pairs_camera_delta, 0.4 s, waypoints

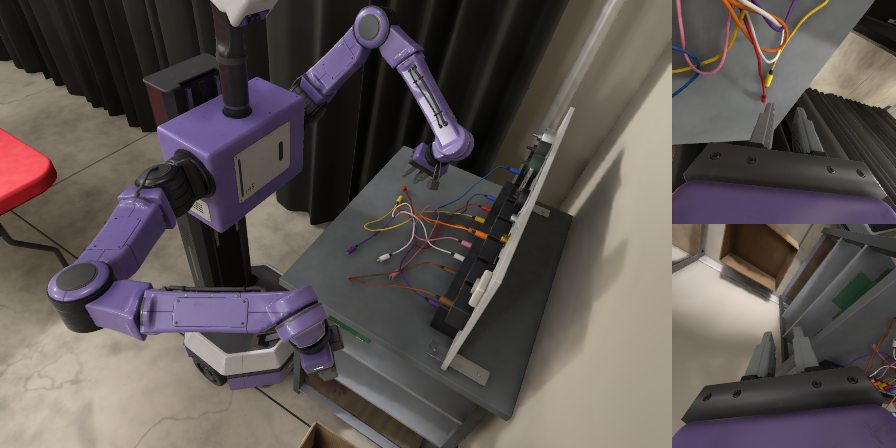R -16 268 775, 21 63 74, -20 -72 67, 27. L 220 -142 1187, -34 28 90, -87 -46 -18, 27. Base. Camera 1674, 8 -69 -72

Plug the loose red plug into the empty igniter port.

R: position x=+0 y=+0 z=+0 | L: position x=+8 y=-25 z=+112 rotation rx=+3.0 ry=+7.9 rz=-23.8 | base forward=+0 left=+0 turn_left=+0.0
